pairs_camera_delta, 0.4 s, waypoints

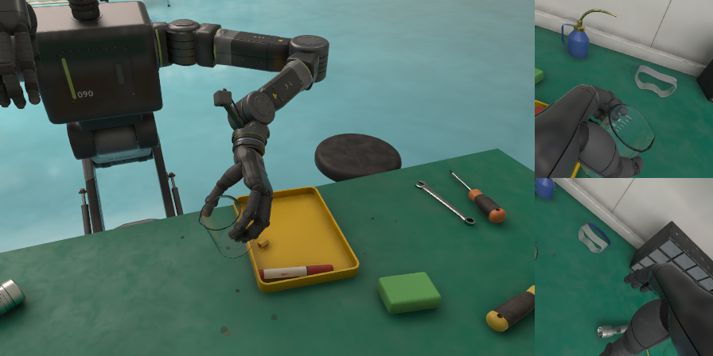R -329 -138 582, -2 82 58, 34 55 -77, 96, tips 15 -12 123, 21 106 124, 4 106 125, -13 107 122, -28 104 102. L -77 73 705, -58 81 -10, -70 -42 58, 62, tips 14 -9 124, 21 -85 126, 4 -86 125, -13 -87 121, -28 -82 109. Camera 588, 1 -82 -57

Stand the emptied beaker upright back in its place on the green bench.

R: position x=+0 y=+0 z=+0 rotation rx=+0.0 ry=+0.0 rz=+0.0 | L: position x=-52 y=+24 z=-10 rotation rx=-11.0 ry=-5.1 rz=+10.4 grip=-15 thumb thumb_x=+0 thumb_y=-22 thumb_z=-3 index index_x=+0 index_y=+12 index_z=+0 middle middle_x=+0 middle_y=+8 middle_z=-1 ring ring_x=+0 ring_y=+4 ring_z=+0 little little_x=+0 little_y=+0 little_z=+0
